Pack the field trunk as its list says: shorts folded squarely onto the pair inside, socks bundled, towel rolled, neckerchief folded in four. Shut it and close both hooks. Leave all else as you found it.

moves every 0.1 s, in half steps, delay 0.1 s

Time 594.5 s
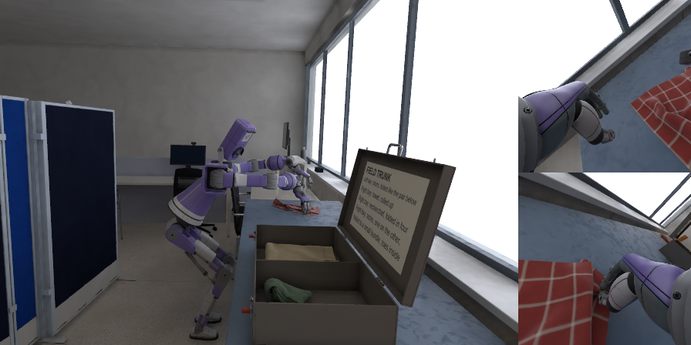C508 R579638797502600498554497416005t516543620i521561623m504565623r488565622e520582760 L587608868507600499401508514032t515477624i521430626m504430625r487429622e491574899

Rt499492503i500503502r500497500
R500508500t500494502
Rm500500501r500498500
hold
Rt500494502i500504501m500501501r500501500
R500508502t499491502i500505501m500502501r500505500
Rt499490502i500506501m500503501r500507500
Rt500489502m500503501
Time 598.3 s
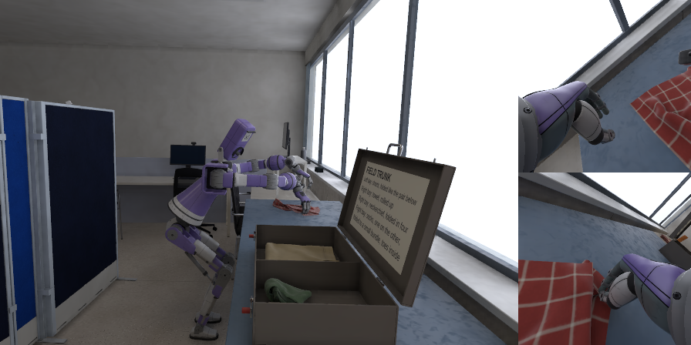C508 R579638798502600498554497416000t516547621i520554624m504554624r488554622e520582760 L587608868507600499401508514032t515477624i521430626m504430625r487429622e491574899

Ri500493497
hold
Ri500492497
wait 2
R502500500
R502496500
R500490498
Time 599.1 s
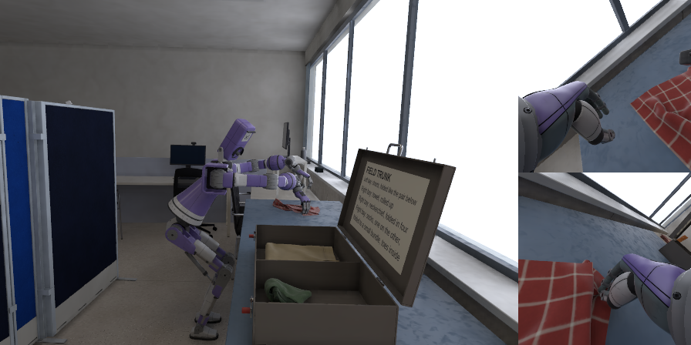C508 R579638798502600498554497416000t515547620i521555624m504554623r488553622e520582760 L587608868507600499401508514032t515477624i521430626m504430625r487429622e491574899

R500484498
R500480498
R500480498
R500482498t500491504i500501501m500501502r500497500
R500488498t500494504i500498501m500499502r500494500
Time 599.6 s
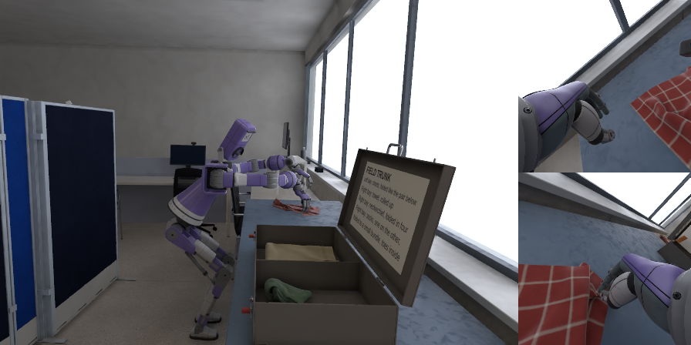C508 R579634797502600498554497416000t515548620i521555624m504554623r488553622e520580759 L587608868507600499401508514032t515477624i521430626m504430625r487429622e491574899

Rm500498502r500499500
Rt500501501i500496500m500496500
R500500500t501502499i500499499m500499499
R500498500t501500499m500501499r500502500
R500496500i499500500m500502500
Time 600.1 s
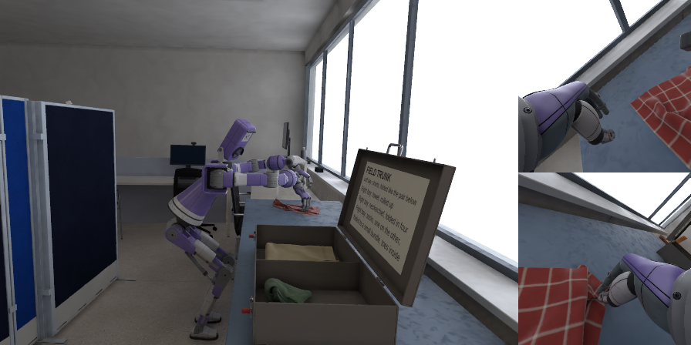C508 R579632797502600498554498416000t515542624i521553625m504551625r488551622e520580759 L587608868507600499401508514032t515477624i521430626m504430625r487429622e491574899

R500494500t500493501i500505501m500507501r500507500
R500494500t500494501m500505501r500506500
R500494500t500492501i500507500m500508500r500508500
R500494500t500496500i500504500m500503500r500503500
R500494500t500495500i500505500m500505500r500506500
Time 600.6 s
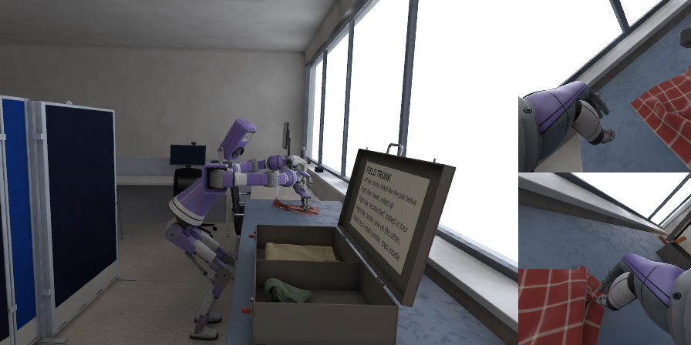C508 R579631797502600498554498416008t515535624i521558626m504558625r488558622e520579759 L587608868507600499401508514032t515477624i521430626m504430625r487429622e491574899

R500494500t500498500i500502500m500502500r500503500
R500494500t500495500i500505500m500505500r500506500
R500494500t500497500i500503500m500503500r500503500
R500494500t500494500i500505500m500505500r500505500
R500494500t500498500i500502500m500502500r500502500
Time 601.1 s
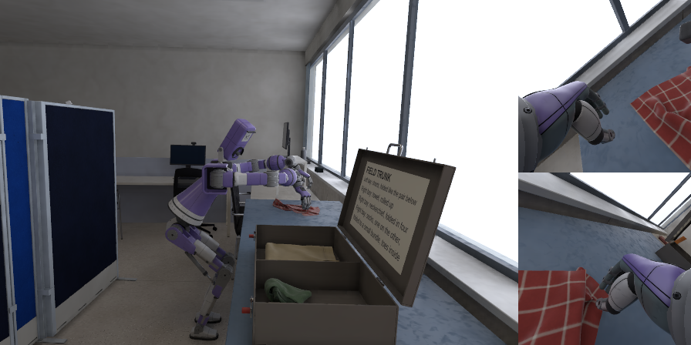C508 R579629797502600498554498416020t515529624i521565626m504565625r488565622e520578758 L587608868507600499401508514032t515477624i521430626m504430625r487429622e491574899

R500494500t500495500i500505500m500505500r500505500
R500494500t500491500i500509500m500509500r500509500
Rt500490500i500510500m500510500r500510500
hold
R500500500
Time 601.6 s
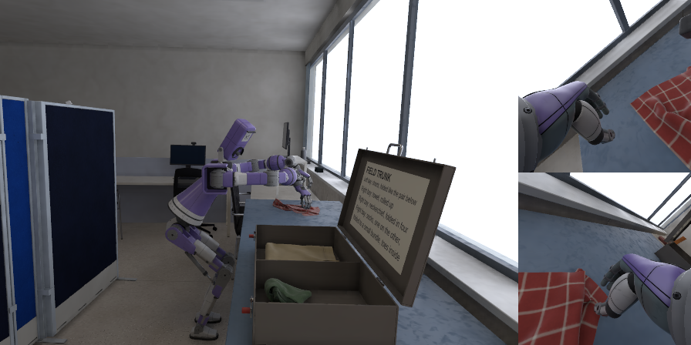C508 R579628797502600498554498416040t515520624i521575626m504574625r488575622e520577758 L587608868507600499401508514032t515477624i521430626m504430625r487429622e491574899

hold
Rt500503500i500498500m500499500r500498500 Lt500499500i500501500m500501500r500501500
R500500498500498500500t500505500i500495500m500495500r500495500 L502502496500496500500
R498498496500496500500i500495500 L507504492500492500500
R499496492500494500500t500504500i500498500m500499500 L511508485500486500500t500499500
R497494490500492500500t500499500i500499500m500499500 L514510479500480502500
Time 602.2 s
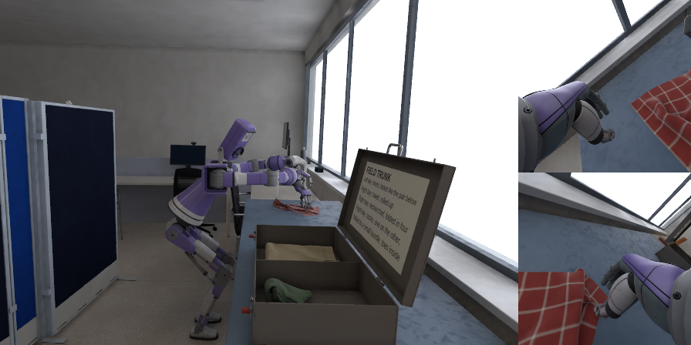C508 R579627797502600498555497417038t515521624i521573626m504574625r488574622e520577757 L588608868507600499401507511030t515476624i521431626m504431625r487430622e492574899

R497494488500488500500t500499500 L516514473500474502500
R497492486500488500500t500499500i500499500m500498500 L520514473500472502500
R497492484500488500500t500501500 L520516471500470502500
R495492484500486500500 L520518469500470502500
R495492484500486500500 L520518469502470500500
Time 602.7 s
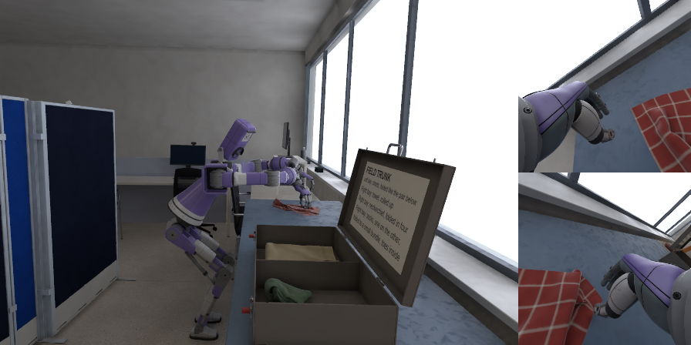C508 R578626793502600498563497423036t515521624i521572626m504572625r488573622e521576750 L592612861506600500401506488029t515475624i521431626m504431625r487430622e498574893

R495492484498488500500 L520516471502470500500
R495492486498488500500 L520516473500470502500
R497494488500486500500t500501500i500498500m500499500r500498500 L518516475500470502500e535496454
R497494486500486500500t500503500r500497500 L518516475500470502500e534496452
R495494484500484500500t500501500r500499500 L518520471500470502500e530500450
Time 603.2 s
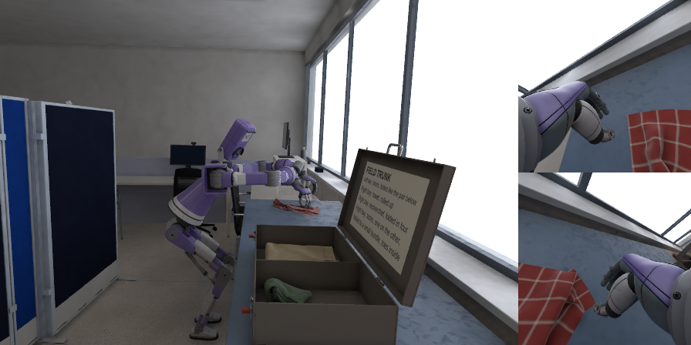C508 R577624789503600498572496431035t515522624i521572626m504572625r488573622e522575741 L597616854504600501408504462029t515475624i521431626m504431625r487430622e507574882

R493492479500480500500t500504500i500497500m500499500r500499500 L516530469500472500500
R494492475500476500500t501510498i500493499m500496499e495486452 L514542467500472500500
R494494477500476500500t500501500i500499500m500499500 L512548469500474500500
R493496479500476500500t500498500i500502500r500499500 L510546473500476500500
R495498486500482502500 L507544484500484500500
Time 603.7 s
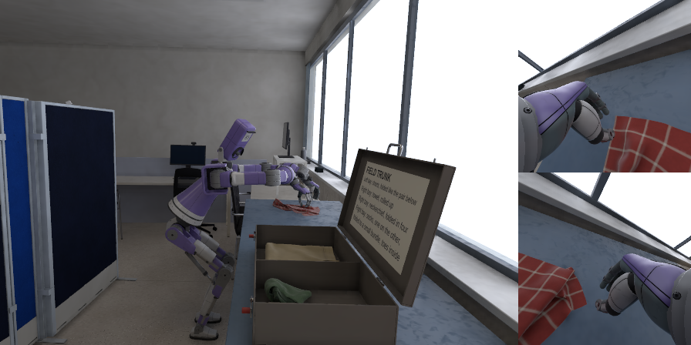C508 R575622784504600498584496446023t515529624i521566625m504569625r488570622e521572730 L601625846502600501421503439029t515475624i521431626m504431625r487430622e515577868

R497498488500488502500 L505546492
R496498494500492500500 L500540500
R498500496 L500528500
R500500498500498500500 L500514500
hold
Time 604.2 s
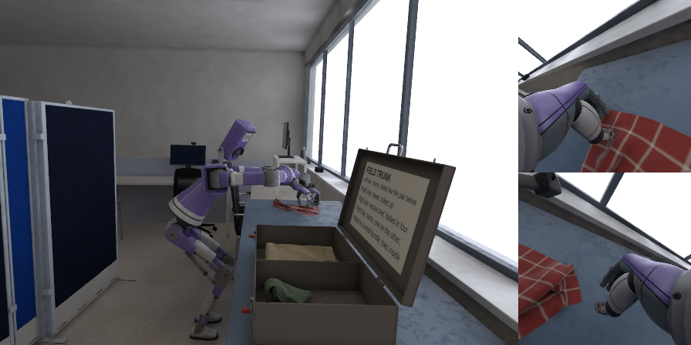C508 R574621781504600498590496456030t515525624i521569625m504570625r488570622e519572724 L602635844502600502426503433029t515475624i521431626m504431625r487430622e516583864

hold
L500500500
L500502500
L500506500
L500508500
L500508500
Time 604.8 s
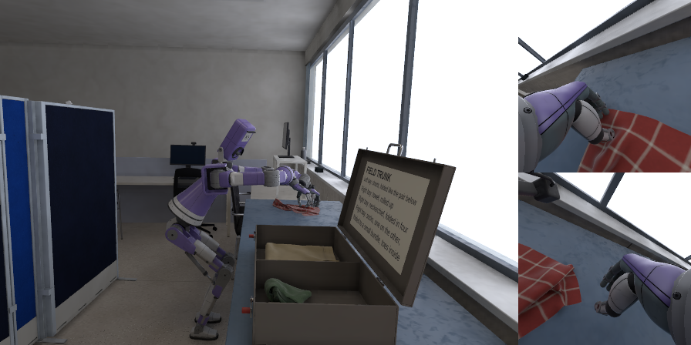C508 R575621781503600498590496456030t515525624i521569625m504570625r488570622e519572724 L602637844502600502425503433029t515475624i521431626m504431625r487430622e516583864

L500508500
L500510500
hold
Lt500499500i500502500m500501500r500501500
Lt501495499i500503499r500506500
L498510500t501488497i499507498m500503499
L498508500t502478494i499511497m500506498r500505500
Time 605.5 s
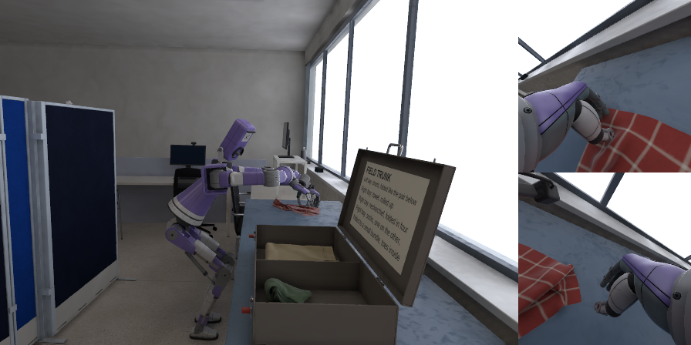C508 R574621781503600498590496456030t515525624i521569625m504570625r488570622e519572724 L602637843502600501425502433027t514474624i521433625m504432625r487433622e516584863

L498508500t504471489i499515495m500508497
R500500500 L496506498t503474489i500515495m500509497r500502500
Lt502484493r500503500
L496506498t502487494m500505499r500503500
L496508498t502488494i499512496r500504500
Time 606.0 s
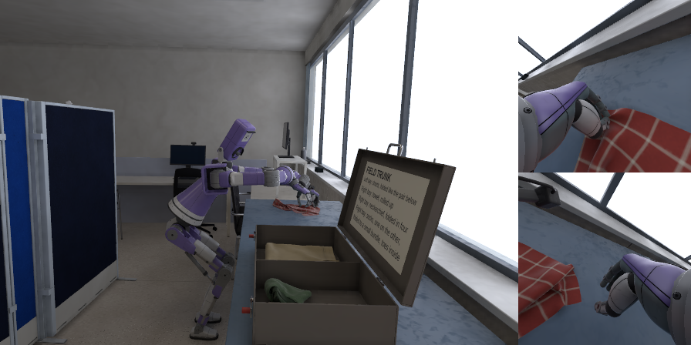C508 R574621781503600498590496456030t515525624i521569625m504570625r488570622e519572724 L602638843503600502426503433000t517453619i521441623m504440623r487438622e516584864

L496508496t501488495m501505499r500504500
Lt501489495i499512496m501505499
L496510498t501487495i500514496m501505499
L496510498t501488495r500501500
L496510498t501489495i500513496r500502500
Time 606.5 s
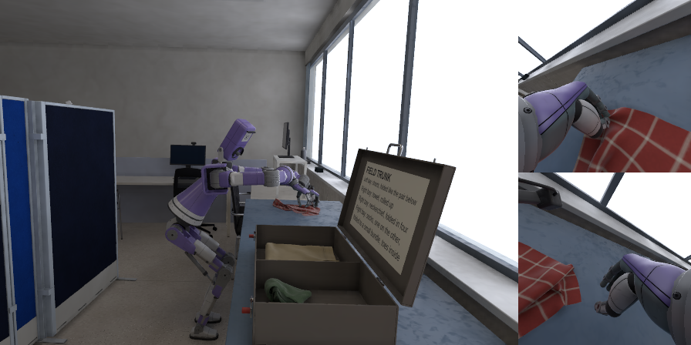C508 R574621781503600498590496456030t515525624i521569625m504570625r488570622e519572724 L601638843503600502426504433000t517453619i521442624m504441624r487443622e516584864

Lt500490496i499512496
L498512498t500494498i499509497m500504499r500502500
Lt499498500i499507498m500503500
Lt499501501i499506499m500502500r500501500
Lt499503501i500504499m500501500r500501500
Lt499503501
Lt499504502i500501500r500501500
Lt499504502m499499501
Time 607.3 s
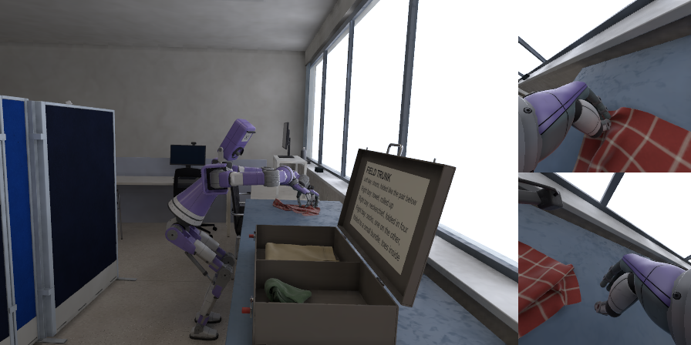C508 R574621781503600498590496456030t515525624i521569625m504570625r488570622e519572724 L601638842503600502426504433000t516458622i521444624m505443624r487446622e516584864

Li500499501
Lt500504501
Lm500499501r500501500
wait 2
L498510500
Lt500499500i500501500m500500501
L498508500t500495499i500503499m500501500
L498506500t501491497i499505498m500502499
L498500500500500502500
L500492500
L500480500i500505499m500501500
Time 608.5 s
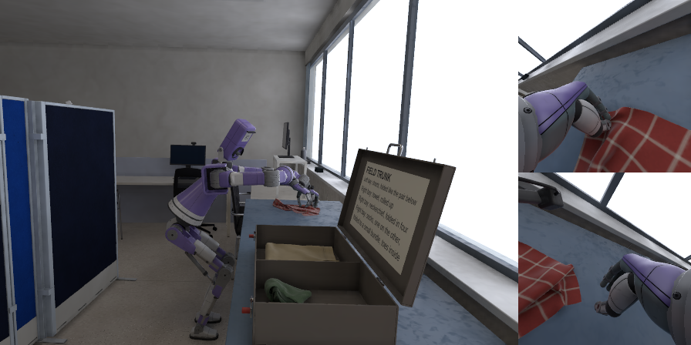C508 R574622781503600498590496456030t515525624i521569625m504570625r488570622e519572724 L601637842502600502426503433000t516458622i520445624m504445624r487447622e516584864

L500474500
L500482500
Lm500501500r500501500
Lt501493498
hold
Li500506498
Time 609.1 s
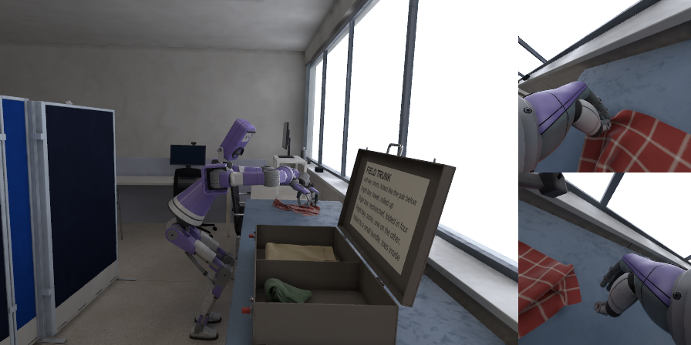C508 R574621781503600498590496456030t515525624i521569625m504570625r488570622e519572724 L601633842502600502426503433000t516457623i521445625m504445624r487448622e516582864

Lt501492498m500502500r500501500
L498500500m500502499
L496494504t500492497
L491486509t500492497i499508498m500503499r500501500
L485476515500502500500
L479470518500504500500i499508497
L474466524t501491497i499508497r500501500
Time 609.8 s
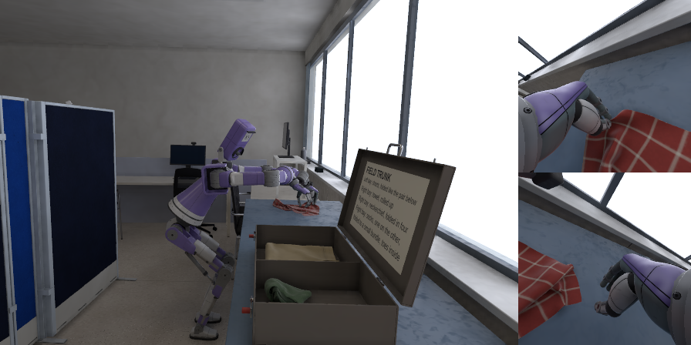C508 R574621781503600498590496456030t515525624i521569625m504570625r488570622e519572724 L599631844502600502425503434000t516457623i521445626m504446625r487450622e515581868

L472466526502502500500
L466470528502504500500e475480546
L462478529500504500500
L459484533500504500500
L459488533502504500500
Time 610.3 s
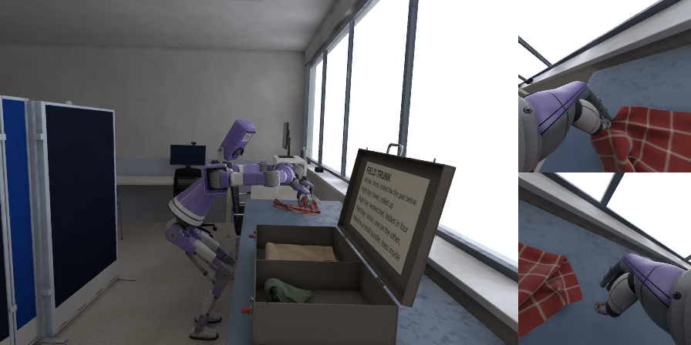C508 R574622781503600498590496456030t515525624i521569625m504570625r488570622e519572724 L591623851503600503423504436000t516457623i521445626m504447625r487451622e509577880

L457490533502504500500
L457492533
L457492535500502500500
L457492533500504498500
L456492533e457494541
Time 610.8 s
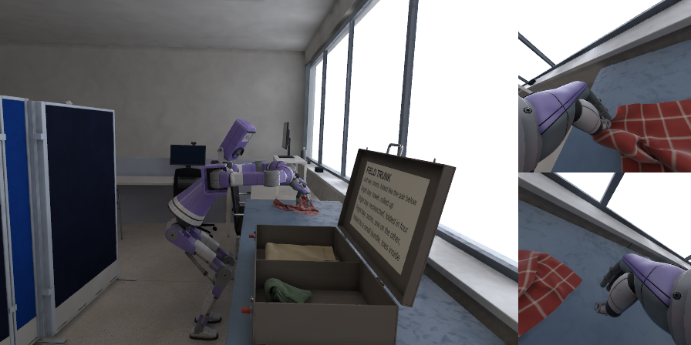C508 R574621781503600498590496456030t515525624i521569625m504570625r488570622e519572724 L579620860504600504421506439000t516457623i521445626m504447625r487451622e499576892

L457494533500504500500e457492537
L462494529
L468496524502502500500
L477496518
L485496513
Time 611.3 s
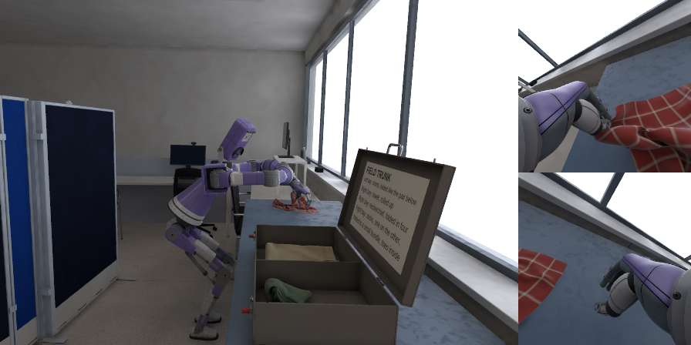C508 R574621781503600498590496456030t515525624i521569625m504570625r488570622e519572724 L569618868506600504420507441000t516457623i521445626m504447625r487451622e489576901

L494498506
L498500502
hold
hold
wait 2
R500500498 L500500498
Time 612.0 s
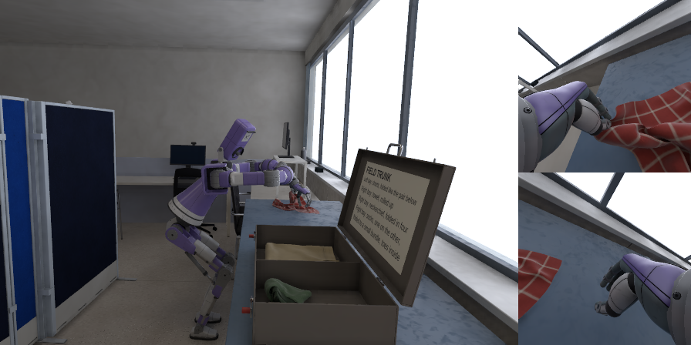C508 R574621781503600498590496456030t515525624i521569625m504570625r488570622e519572724 L567618869506600505419507441000t516457623i521445626m504447625r487451622e487576903

R500500496 L500500496 B500502500
R501500492 L501500492 B500504500
R501500490 L501500490 B500505500
R501500488 L501500486 B500507500
R499500482 L501500482 B500509500
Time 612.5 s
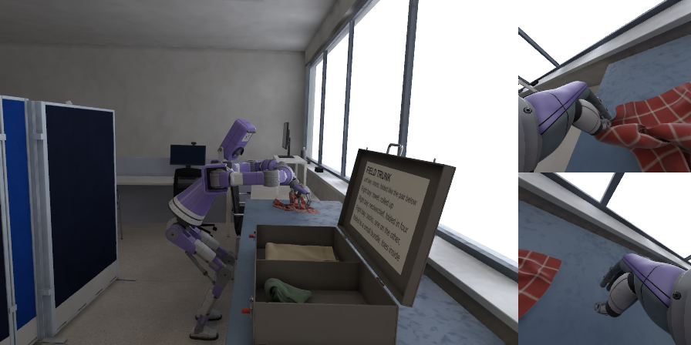C508 R575621781503600498590496456030t515525624i521569625m504570625r488570622e519572724 L567618869506600504420507441000t516457623i521445626m504447625r487451622e488576903

R499500480 L499502480 B500510500
R502500478 L500502478 B500512500
R502500474 L502500474 B499513500
R502500472 L502498472 B499514500
R500500468 L500498470 B500515500
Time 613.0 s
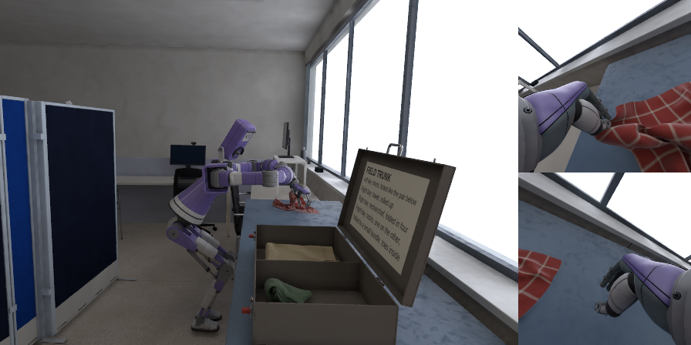C508 R574622781503600498590496456030t515525624i521569625m504570625r488570622e517573724 L567618869505600505419507441000t516457623i521445626m504447625r487451622e491576906

R500500468e490494473 L500500468 B500516500
R502502468 L502502468 B500516500
R502500468 L500500466e517494485 B500517499
R500500466 L500498466e519492481 B500517499
R500500466 L502500466e519496481 B499517500
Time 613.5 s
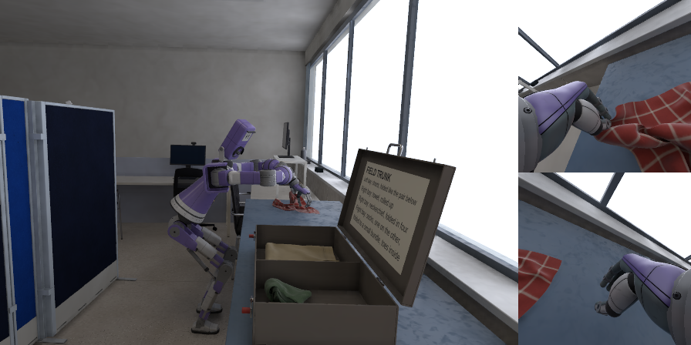C508 R575622781503600498590496456030t515525624i521569625m504570625r488570622e515572726 L567618869506600504419507441000t516457623i521445626m504447625r487451622e495575911

R500500468 L502502470e517500483 B499516500
R500500466 L500500468e515498485 B500516500
R502498470 L500498468 B500515500
R502500472 L502500472 B500514500
R502500474 L502500474 B500513500
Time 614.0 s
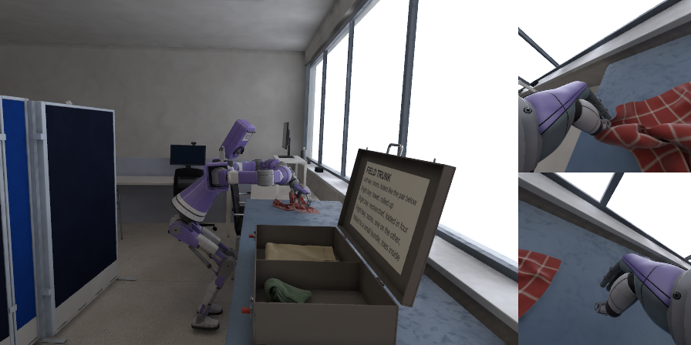C508 R574622781503600498590496456030t515525624i521569625m504570625r488570622e511572728 L567618869506600505419507441000t516457623i521445626m504447625r487451622e500575914

R502500474 L500500476 B500512500
R502500478 L500502478 B500511500
R499500482 L501500482 B500510500
R499500486 L501500484 B500508500
R501500488 L501500488 B499506500
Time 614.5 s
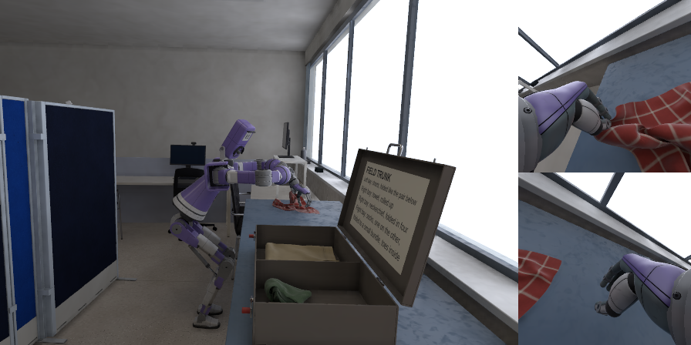C508 R574621781503600498590496456030t515525624i521569625m504570625r488570622e508573729 L567618869506600505419507441000t516457623i521445626m504447625r487451622e503575916

R501500492 L501500492500502500500 B499504500
R500500494
R500500498
L500500498
hold
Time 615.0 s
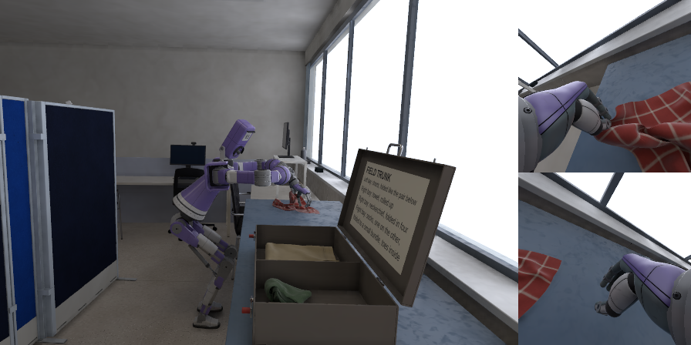C508 R574621781503600498590496456030t515525624i521569625m504570625r488570622e507573730 L567618869506600504419507442000t516457623i521445626m504447625r487451622e504575917

hold
hold
R507500509500502500500t500499500i500501500m500501500r500501500
R515502519500506500500
R522502532500510500500t500499500
R529502540500512500500
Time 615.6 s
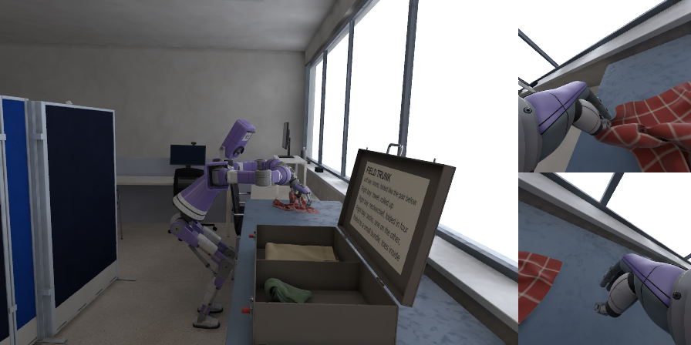C508 R576622783503600498589496454031t515524624i521570625m504570625r488570622e509573732 L567618869506600504419507442000t516457623i521445626m504447625r487451622e504575917

R535504549500514500500
R538504553500516500500
R540504553500516500500
R540506553500518498500
R538512553500516498500e522502588
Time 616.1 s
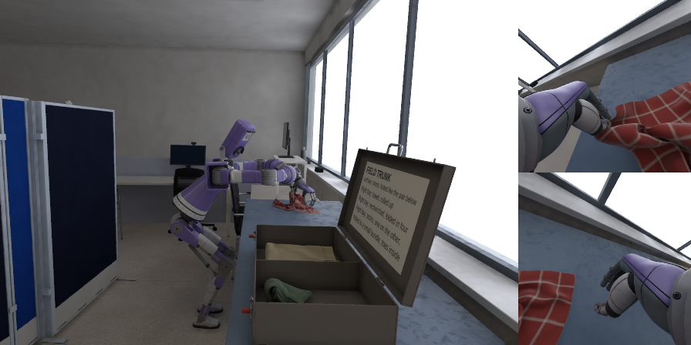C508 R585622795502600498582497443032t515524624i521570625m504571625r488571622e517574750 L567618869506600505419507442000t516457623i521445626m504447625r487451622e504575917

R536516551500514500500
R533516544502512500500
R529518538502512500500
R522514528500508500500
R513510517500504498500
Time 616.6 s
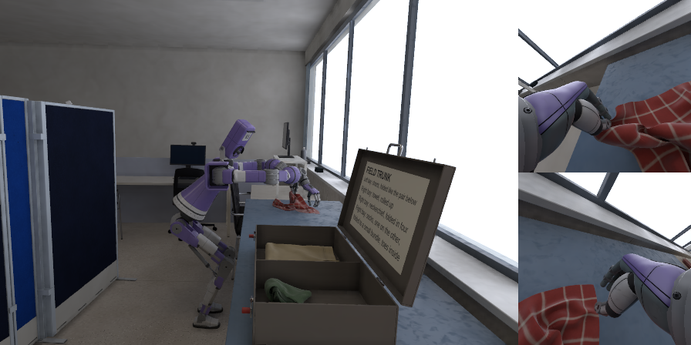C508 R594626808501600499574499432032t515524624i521570625m504571625r488571622e521577772 L567618869506600505419507442000t516457623i521445626m504447625r487451622e504575917

R505506508500502498500
hold
hold
hold
R504514500
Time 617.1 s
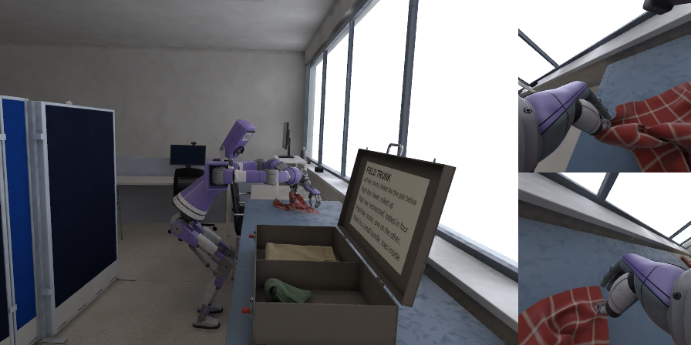C508 R596628810501600499572498431032t515524624i521570625m504571625r488571622e521578777 L567618869506600504419507442000t516457623i521445626m504447625r487451622e504575917

R508530503
R508540505
R508538503
R504524500
hold
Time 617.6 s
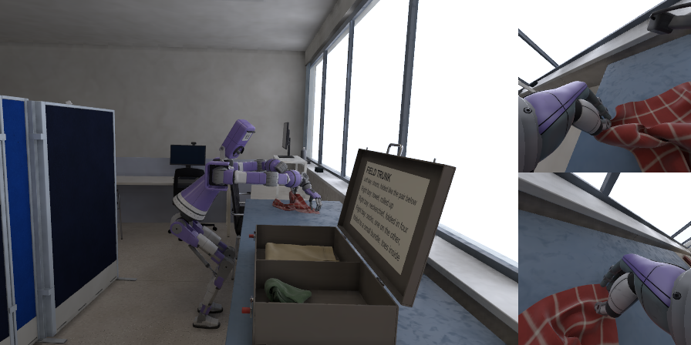C508 R598635810501600499572498431032t515524624i521570625m504571625r488571622e520582780 L567618869506600504419507442000t516457623i521445626m504447625r487451622e504575917

R500500500
hold
hold
R500504500
R500506500
R500508500
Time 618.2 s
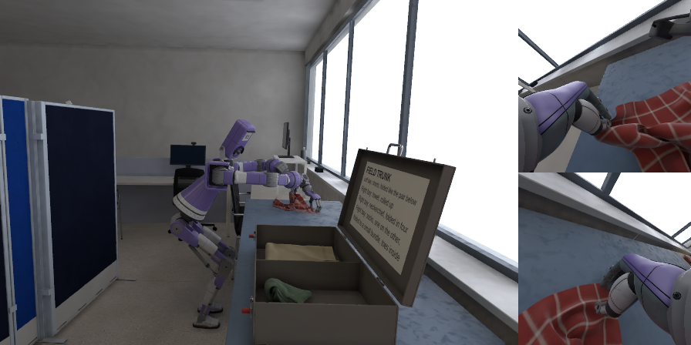C508 R598636811501600499572498431032t515524624i521570625m504571625r488571622e520582781 L567618869506600504419507442000t516457623i521445626m504447625r487451622e504575917

R500508500
R500506500
R500508500
hold
Rt500501500i500498500m500498500r500499500
Rt501506499i500496499r500494500
R498508502500502500500t502515497i500491498m500496499
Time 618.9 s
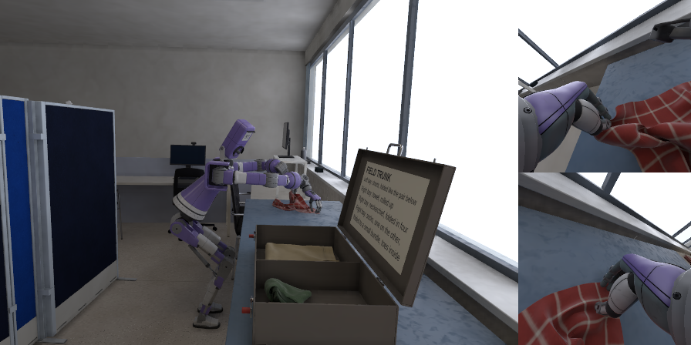C508 R598637811501600499572498431031t515524624i521570625m504570625r488570622e520583781 L567618869506600504419507442000t516457623i521445626m504447625r487451622e504575917

Rt503525492i499486496m500493497
R498506504500500500500t503529489i499483495m501491497r500497500
R496504504m501492498r500497500
R496504504t501511496r500497500
Rt501506498i500491497m500497500r500496500
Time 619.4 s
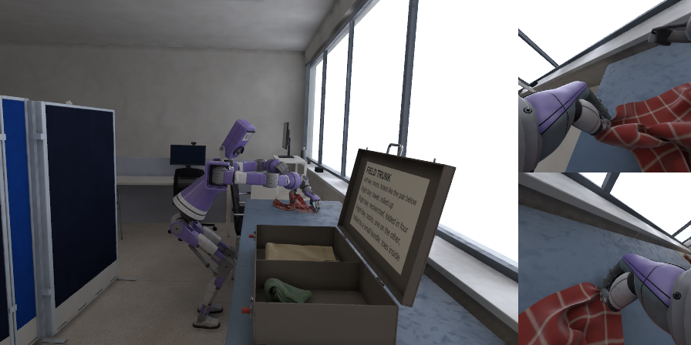C508 R597638811502600499572498430000t516548617i520558623m505559622r488563622e520583781 L567618869506600504419507442000t516457623i521445626m504447625r487451622e504575917

R498506502t501504500i500491498m500498501r500496500
R498508504t501502500i500492498r500496500
R496508504t500501501i500493499r500496500
R496508504t500499501
R496508504t501501500m500499500r500498500
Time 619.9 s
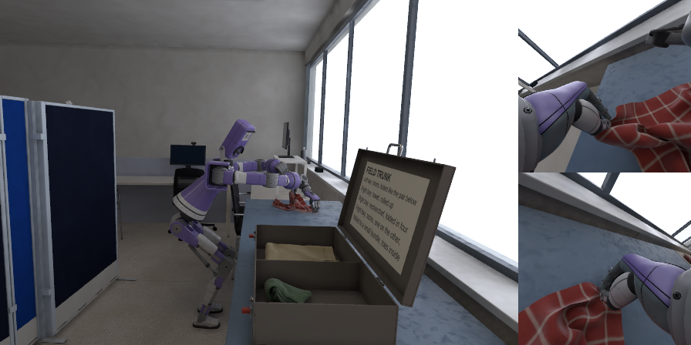C508 R597638812502600499572498430000t516547619i521555623m505557623r488557622e520583781 L567618869506600504419507442000t516457623i521445626m504447625r487451622e504575917

Rt501502500i500496499r500498500
R496508504t501501500i500497499m500499501
Rt501500501i500497500
Rt501499501i500498500r500499500
Rt500497502i500499501m499501501
Rt500496502r500498500
